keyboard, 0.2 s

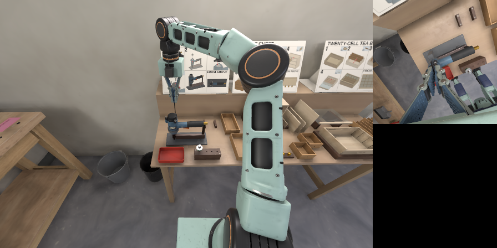R -59 365 558, 1 100 0, 99 -1 -16, 3. Base. Camera 1473, 0 70 72, 100 0 0

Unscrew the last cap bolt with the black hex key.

> d2 r12 s1 x3
